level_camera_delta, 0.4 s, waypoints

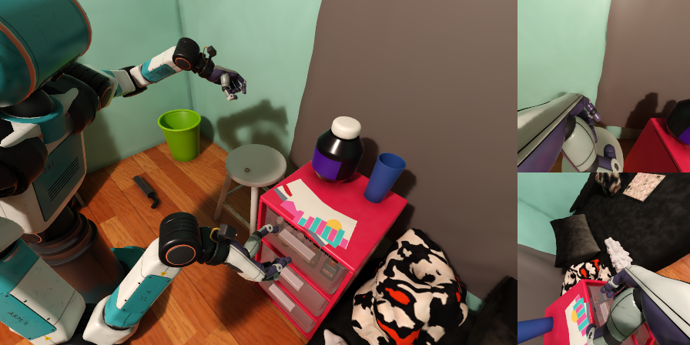R 70 486 297, 73 21 65, 37 68 -64, 57, tips 15 11 122, 21 83 124, 4 84 123, -12 85 120, -28 86 105. L -41 397 831, 56 73 -38, -50 -7 -86, 24, tips 16 -17 106, 16 -76 105, 6 -36 87, -9 -32 78, -19 -33 71. Camera 904, 3 67 74, 100 -5 0

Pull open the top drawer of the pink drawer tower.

R506548514524502513498t499505499i500503500m499499500r500500500l500499501 L518562505528516503492t500496499i501502500m500500501r500501500l501500500
